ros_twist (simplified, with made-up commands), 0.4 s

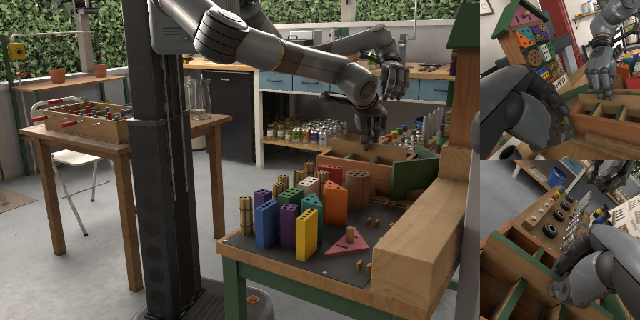R 548 -14 115, 3 13 -99, 21 97 14, 5, tips 17 36 124, 24 58 125, 6 58 124, -13 40 59. L 570 204 211, -7 -53 -85, -52 74 -42, 10, tips 17 -34 123, 25 -60 124, 6 -60 125, -14 -60 121. Base. Camera 702 -1224 441, -38 88 -29, 92 39 -3

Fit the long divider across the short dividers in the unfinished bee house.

right_twist: {linear: {x: 0.000, y: 0.000, z: -0.007}, angular: {x: 0.00, y: 0.00, z: 0.00}}
right_gripper: {position: 0.000}
right_thumb: {thumb_x: 0.000, thumb_y: 0.000, thumb_z: 0.000}
right_index: {index_x: 0.000, index_y: 0.000, index_z: 0.000}
right_middle: {middle_x: 0.000, middle_y: 0.000, middle_z: 0.000}
right_ring: {ring_x: 0.000, ring_y: 0.000, ring_z: 0.000}
left_twist: {linear: {x: 0.000, y: 0.000, z: 0.000}, angular: {x: 0.00, y: 0.00, z: 0.00}}
left_gripper: {position: 0.010}
left_thumb: {thumb_x: 0.000, thumb_y: 0.000, thumb_z: 0.000}
left_index: {index_x: 0.000, index_y: 0.000, index_z: 0.000}
left_middle: {middle_x: 0.000, middle_y: 0.000, middle_z: 0.000}
left_ring: {ring_x: 0.000, ring_y: 0.000, ring_z: 0.000}
cmd_vel: {linear: {x: 0.000, y: 0.000}, angular: {z: 0.000}}
